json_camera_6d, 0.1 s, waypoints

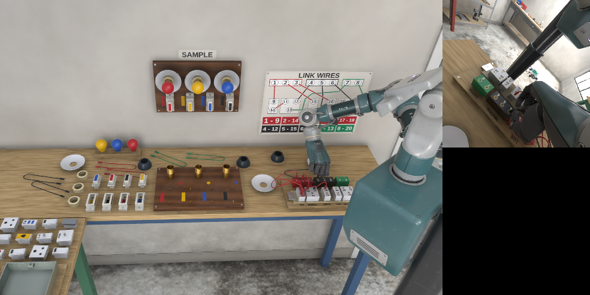R 371 101 1488, -3 81 59, 31 57 -76, 0, tips 18 36 106, 18 59 107, 6 43 74, -10 40 66, -21 39 59. Base. Camera 1916, 3 -78 -63
{"arm": {"position": [0.371, 0.101, 1.488], "rotation": [0.950, -0.163, 0.268, 0.312, 0.565, -0.763], "gripper": 0.000, "thumb": [0.018, 0.036, 0.106], "index": [0.018, 0.059, 0.107], "middle": [0.006, 0.043, 0.074], "ring": [-0.010, 0.040, 0.066], "little": [-0.021, 0.039, 0.059]}, "base": [0.000, 0.000, 0.000]}

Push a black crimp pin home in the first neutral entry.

{"arm": {"position": [0.371, 0.104, 1.489], "rotation": [0.950, -0.160, 0.269, 0.311, 0.565, -0.764], "gripper": 0.001, "thumb": [0.018, 0.040, 0.106], "index": [0.019, 0.055, 0.107], "middle": [0.006, 0.044, 0.075], "ring": [-0.010, 0.040, 0.066], "little": [-0.021, 0.039, 0.059]}, "base": [0.000, 0.000, 0.001]}
